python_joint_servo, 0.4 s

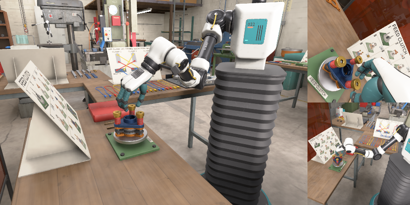R joints 36 8 83 -22 -90 14, 561 -382 128, -15 -26 -95, 88 -48 -1, 39, tips 15 20 124, 24 74 125, 6 74 125, -10 40 66, -22 40 59. Torso joints 397. Base. Camera 1155 -40 373, -87 -37 -33, -40 92 1
arm.servo_j([0.620, 0.143, 1.456, -0.378, -1.567, 0.249])
arm.gripper.move(0.039)
arm.move_thumb(0.015, 0.020, 0.124)
arm.move_index(0.024, 0.074, 0.125)
arm.move_middle(0.006, 0.074, 0.125)
arm.move_ring(-0.010, 0.040, 0.066)
arm.move_little(-0.022, 0.040, 0.059)
torso.move(0.397)
base.move(0.000, 0.000, 0.000)

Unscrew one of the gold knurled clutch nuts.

arm.servo_j([0.734, 0.045, 1.162, -0.727, -1.593, 0.386])
arm.move_thumb(0.014, 0.020, 0.124)
arm.move_middle(0.007, 0.073, 0.126)
arm.move_ring(-0.010, 0.040, 0.065)
